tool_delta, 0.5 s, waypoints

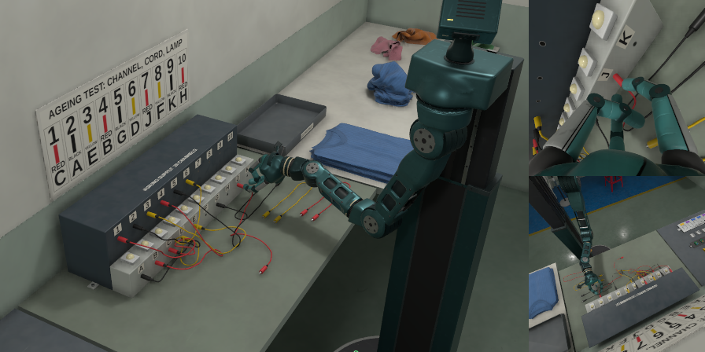R -20 1156 1794, -68 65 34, 57 76 -31, 27, tips 0 29 106, 16 9 152, -16 9 153. Base. Camera 2009, 1 53 84, 100 -3 0

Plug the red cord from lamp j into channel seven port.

R454516414476477477501t500500500i500500499m500500499 B500500500
